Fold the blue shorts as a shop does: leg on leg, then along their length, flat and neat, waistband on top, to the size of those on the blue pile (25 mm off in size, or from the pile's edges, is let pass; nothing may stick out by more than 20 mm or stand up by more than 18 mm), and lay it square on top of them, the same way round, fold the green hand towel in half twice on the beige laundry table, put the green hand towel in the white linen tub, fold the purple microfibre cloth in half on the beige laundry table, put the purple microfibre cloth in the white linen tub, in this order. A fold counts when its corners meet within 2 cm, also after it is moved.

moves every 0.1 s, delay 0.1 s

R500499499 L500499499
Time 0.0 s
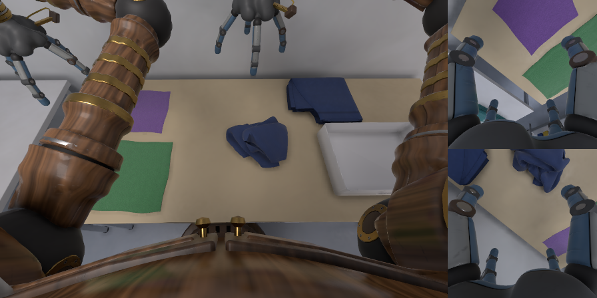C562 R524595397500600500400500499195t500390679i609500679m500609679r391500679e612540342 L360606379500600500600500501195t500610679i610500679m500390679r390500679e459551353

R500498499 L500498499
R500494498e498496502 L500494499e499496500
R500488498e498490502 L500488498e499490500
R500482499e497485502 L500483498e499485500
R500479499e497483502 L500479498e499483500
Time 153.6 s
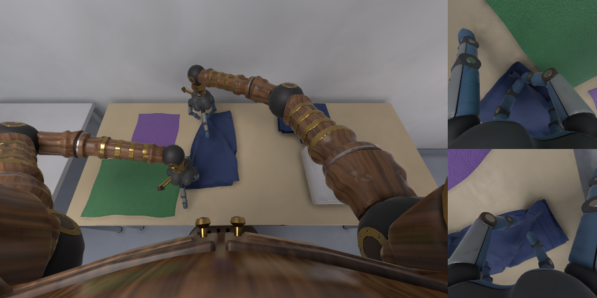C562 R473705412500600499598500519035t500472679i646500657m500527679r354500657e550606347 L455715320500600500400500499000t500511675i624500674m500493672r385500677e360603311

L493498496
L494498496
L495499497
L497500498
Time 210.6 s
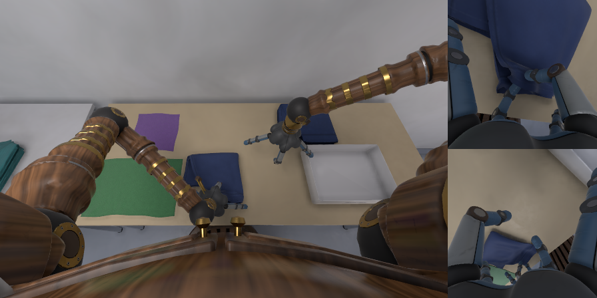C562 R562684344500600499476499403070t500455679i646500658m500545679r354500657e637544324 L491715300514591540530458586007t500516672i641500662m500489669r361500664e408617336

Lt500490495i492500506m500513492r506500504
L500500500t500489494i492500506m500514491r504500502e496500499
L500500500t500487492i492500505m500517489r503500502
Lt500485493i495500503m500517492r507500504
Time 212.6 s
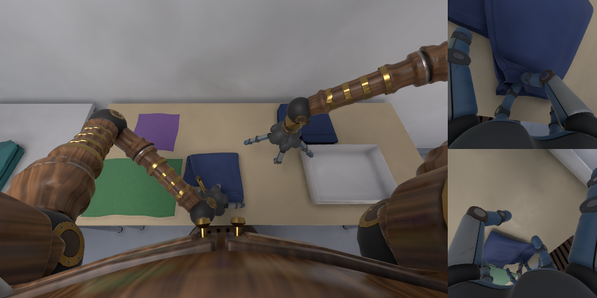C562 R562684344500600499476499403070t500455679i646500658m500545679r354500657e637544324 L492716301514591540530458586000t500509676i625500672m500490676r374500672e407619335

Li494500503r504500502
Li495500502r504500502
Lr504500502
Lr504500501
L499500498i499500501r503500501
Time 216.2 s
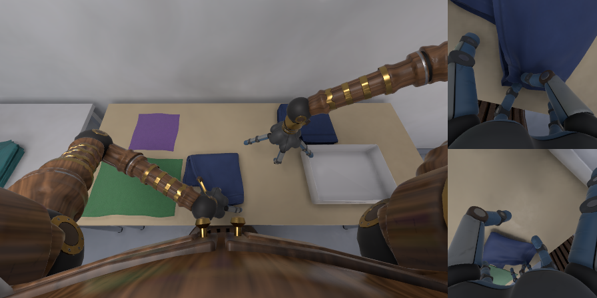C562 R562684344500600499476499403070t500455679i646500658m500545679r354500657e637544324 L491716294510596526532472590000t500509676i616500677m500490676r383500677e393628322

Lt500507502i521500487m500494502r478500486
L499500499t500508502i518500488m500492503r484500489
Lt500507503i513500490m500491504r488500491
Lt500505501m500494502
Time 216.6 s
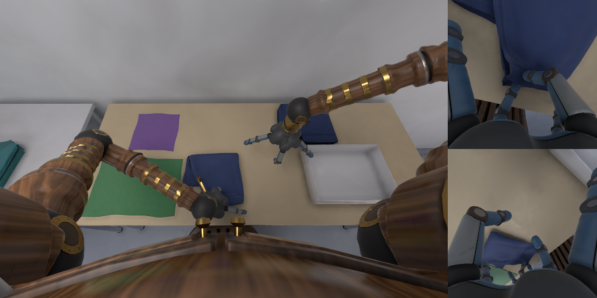C562 R562684344500600499476499403070t500455679i646500658m500545679r354500657e637544324 L490716294510596526532472590012t500516678i641500662m500485678r359500662e393628322

Lt500502500
L499499498t500503500m500497500
Li501500499m500497500
L499499498t500503500m500497500
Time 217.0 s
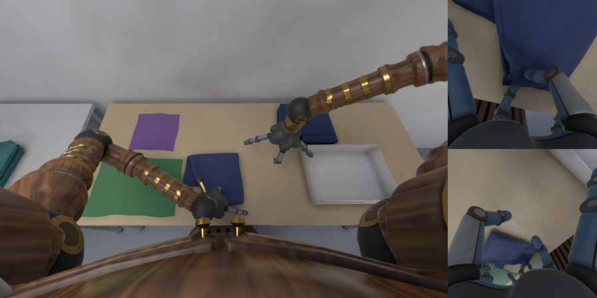C562 R562684344500600499476499403070t500455679i646500658m500545679r354500657e637544324 L490716294510596526532472590021t500521679i645500658m500480679r354500658e393628322

L499499498t500503500m500496500
Lt500503500
L499500498t500504500m500496500
L499500498
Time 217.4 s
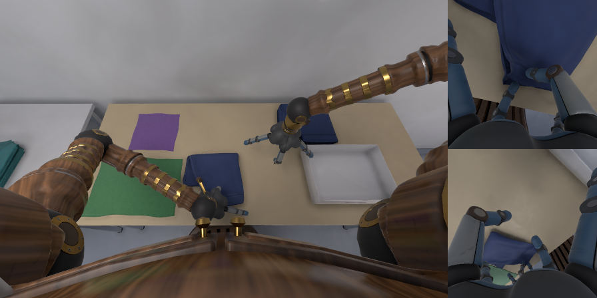C562 R562684344500600499476499403070t500455679i646500658m500545679r354500657e637544324 L490716294510596526532472590029t500524679i646500658m500476679r354500658e393628322

hold
Lt500503500m500496500
L499499498
hold
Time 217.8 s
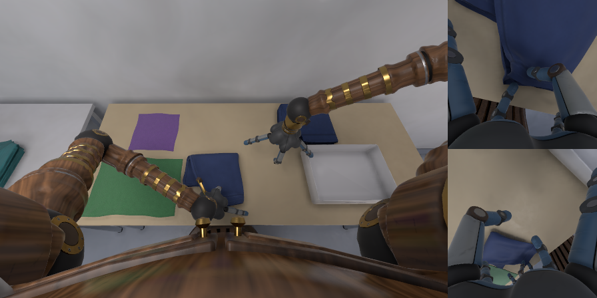C562 R562684344500600499476499403070t500455679i646500658m500545679r354500657e637544324 L490716293510596526532472590036t500528679i646500657m500472679r354500658e393628322

hold
Lt500503500m500497500
hold
L499500498
hold
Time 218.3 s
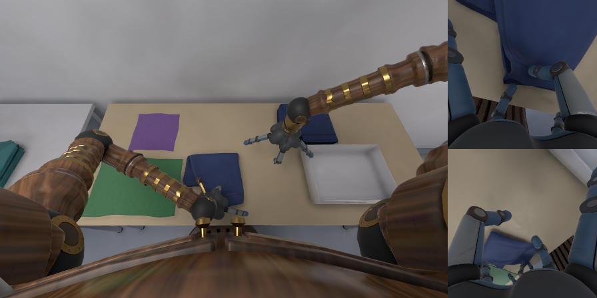C562 R562684344500600499476499403070t500455679i646500658m500545679r354500657e637544324 L490716293510596526532472590043t500531679i646500657m500469679r354500658e393628322

L499499498499499500500
L500497497498497501500
L501495495496495501500m500501500
L502495495495493501500t500499500e497508492
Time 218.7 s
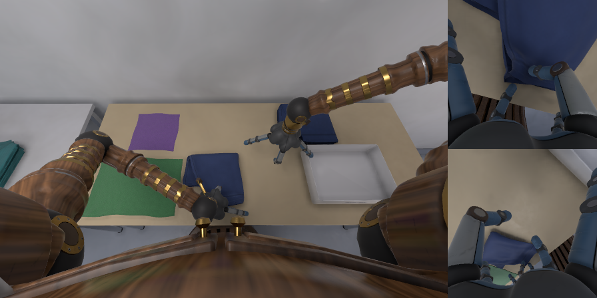C562 R562684344500600499476499403070t500455679i646500658m500545679r354500657e637544324 L490715292508597524530474592044t500532679i646500657m500468679r354500658e394629321

L503497496494492501500
L505498497493492502500
L508499499494493502500t500497500m500503500
L513501502497495501500t500496498i499500501m500507497r501500501
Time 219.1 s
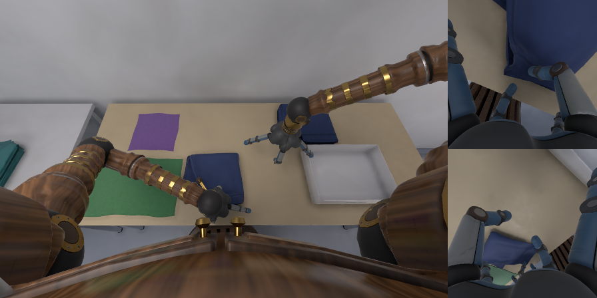C562 R562683344500600499476499403070t500455679i646500658m500545679r354500657e637544324 L492714291503599515519484597042t500531679i646500657m500469679r354500658e394633318

L514501503t500499500i500500499m500501500r500501500
L508500501t500497499i499500501m500505498r501500500
Lt500490496i495500505m500514494r503500503
Lt500501501i501500500m500499501r499500499
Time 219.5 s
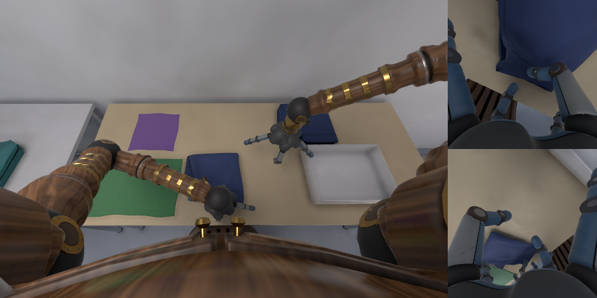C562 R562684344500600499476499403070t500455679i646500658m500545679r354500657e637544324 L496714291502599514516486598032t500526678i645500658m500475677r356500660e398636317

Lt500504502r496500496
L499501499r497500497
L500504499
L500506499i502500498
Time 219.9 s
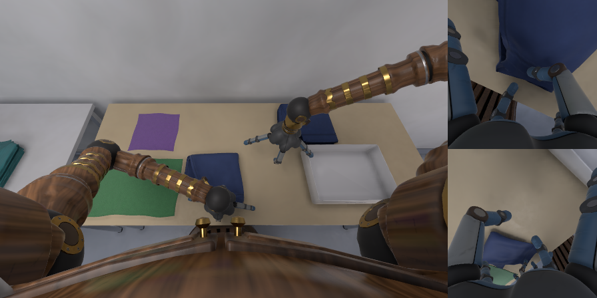C562 R562683344500600499476499403070t500455679i646500658m500545679r354500657e637544324 L497715292502599514516486598035t500528679i644500659m500473678r354500658e398636317

L499508499
L499509499e497502497
L499509499
R499499499 L499506499i503500497
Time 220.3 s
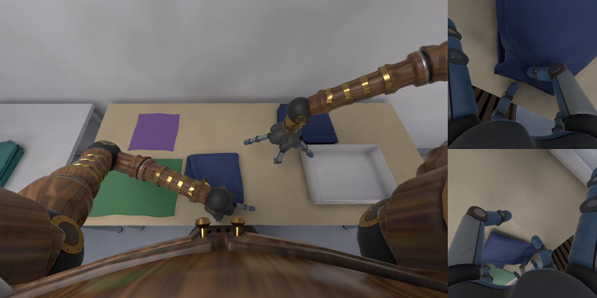C562 R562683344500600499476499403070t500455679i646500658m500545679r354500657e637544324 L497718291502599514516486598036t500528679i644500660m500472679r354500658e398637316

L499503499
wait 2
L500500500i502500498
Lt500494497i501500499m500508496r502500502
Lt500487493i498500502m500519490r508500506
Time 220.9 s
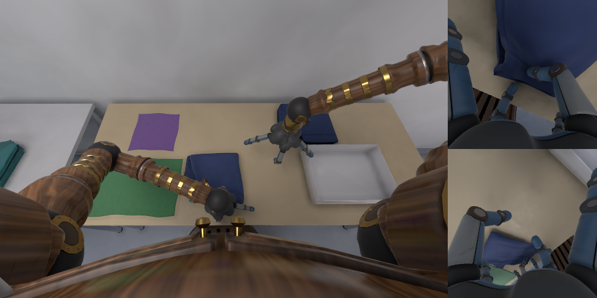C562 R562683345500600499476499403070t500455679i646500658m500545679r354500657e637544324 L497720292502599514516486598036t500528679i643500660m500473678r354500658e398637316

Lt500481490i495500504m500527484
L499500499t500485492i492500506m500521487r508500506
Lt500511507i506500495m500484510r493500495
Lt500507505i508500493m500490508r495500496
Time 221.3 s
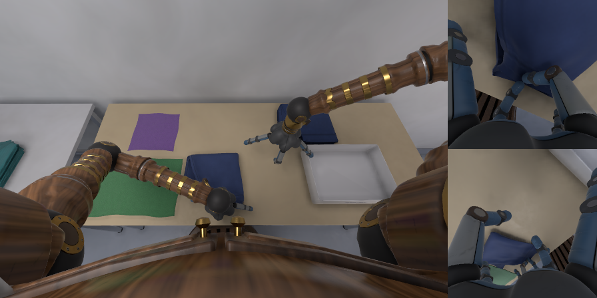C562 R562683344500600499476499403070t500455679i646500658m500545679r354500657e637544324 L497720292502599514516486598000t500513671i636500666m500493667r362500664e398637316

Lt500498500i505500496m500502501r504500503
Lt500491496m500512495r505500504
Lt500496499i503500497m500505499r496500497
L499500500t500505503i505500496m500491505r494500495
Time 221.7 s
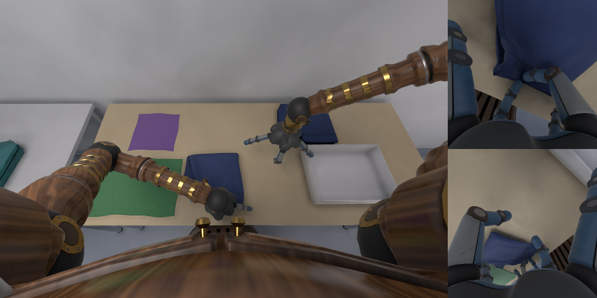C562 R562683345500600499476499403070t500455679i646500658m500545679r354500657e637544324 L497720292502599514516486598004t500514674i638500664m500490672r366500667e398637316

Lt500509505m500485507r489500490
Lt500510504
Lt500508504i505500495r490500492
Lt500501501m499500500r494500495
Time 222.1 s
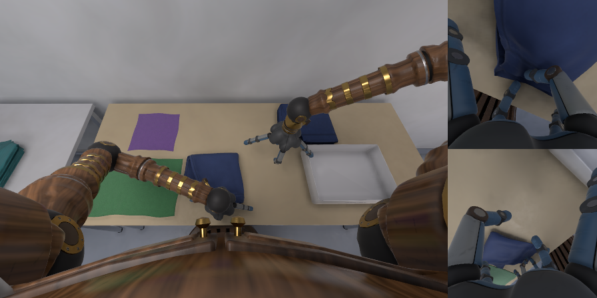C562 R562683345500600499476499403070t500455679i646500658m500545679r354500657e637544324 L497720292502599514516486598022t500521678i642500661m500479678r360500663e398637316

Lt500493497i501500499m500509496r498500498
Lt500487494i499500501m500517491r505500504
Lt500486493i495500504m500519489r507500506
Lt500503503i506500495m500495504r497500498
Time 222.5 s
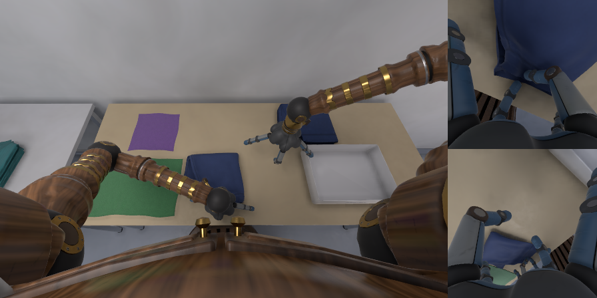C562 R562683345500600499476499403070t500455679i646500658m500545679r354500657e637544324 L497720292502599514516486598010t500516676i640500663m500487674r357500660e398637316

L500500499t500503502i505500495m500497503r498500498
L500500500t500492496i502500499m500510494r502500502
Lt500505503i499500501m500493504r502500502
Lt500508505i505500496r497500497
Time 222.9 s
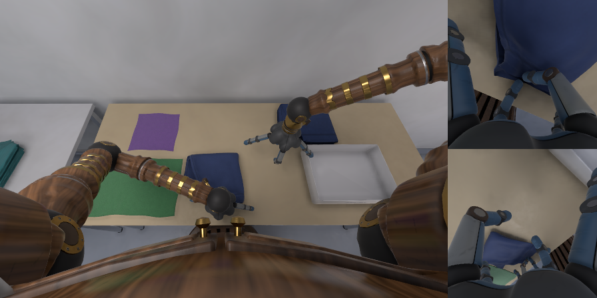C562 R562683345500600499476499403070t500455679i646500658m500545679r354500657e637544324 L497720292502599514516486598000t500512674i641500662m500492673r357500660e398637316

L499500499t500508504m500489506
Lt500495498i501500499m500507497r498500498
Lt500487493i497500503m500519489r502500501
Lt500484491i493500506m500523485r505500504
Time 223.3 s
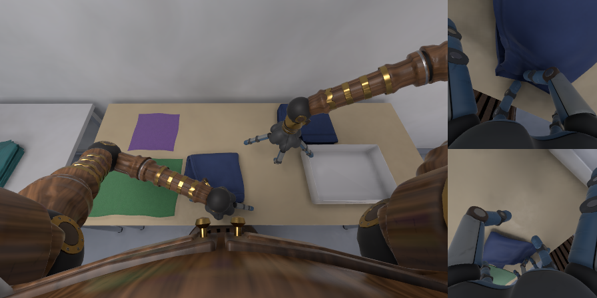C562 R562683345500600499476499403070t500455679i646500658m500545679r354500657e637544324 L497720292502599514516486598012t500516677i643500660m500484677r359500662e398637316

Lt500484490i492500507m500522484r506500504
L499500500t500484489i492500506m500522483r504500503
Lt500483487i493500505m500525480r502500502
Lt500482487
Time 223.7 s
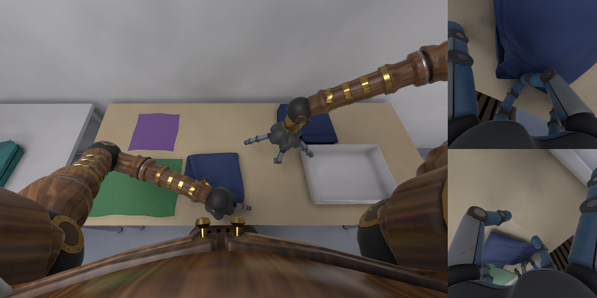C562 R562683345500600499476499403070t500455679i646500658m500545679r354500657e637544324 L497720292502599514516486598000t500508674i634500668m500495672r370500670e398637316

Li499500501r501500500
L499501500m500526479r502500501
Lr504500503
Lr506500503
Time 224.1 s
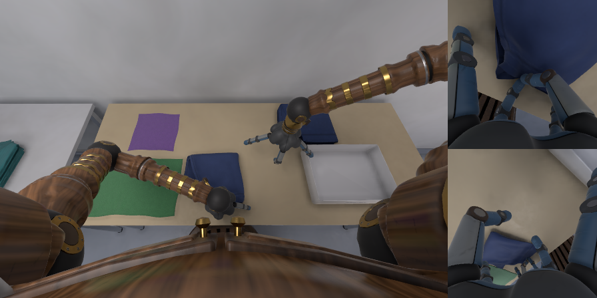C562 R562683345500600499476499403070t500455679i646500658m500545679r354500657e637544324 L497720293502599514516486598000t500508674i629500671m500495672r371500671e398637316

Lr503500502
hold
Lr502500501
Lr501500500
hold
L499498500r502500501
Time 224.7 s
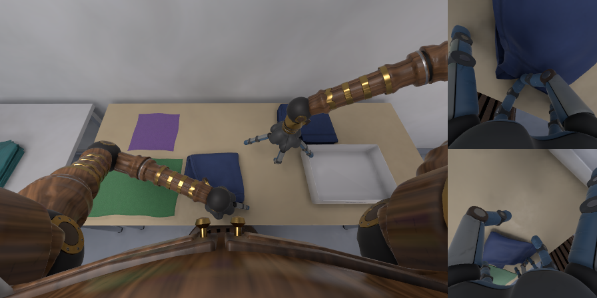C562 R562683345500600499476499403070t500455679i646500658m500545679r354500657e637544324 L497720293502599514516486598000t500508674i629500671m500495672r377500674e398637316

L499492501r504500502
L499486501
L499482503
L499480505r502500501e496495503
